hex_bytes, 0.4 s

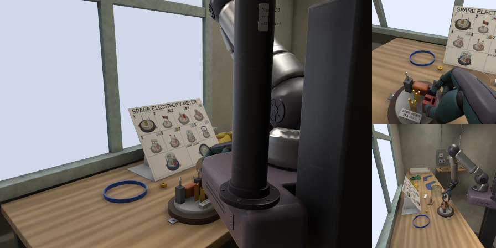R 68 339 801, -43 84 -32, -68 -7 73, 15, tips 15 25 124, 16 68 125, 7 43 69, -10 40 61, -22 40 55. Base. Camera 439, 0 21 98, 100 2 0

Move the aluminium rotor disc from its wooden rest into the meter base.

8C18176CB800800800D6380080080080080080080180681F8017FD80D8047FB81A800800800
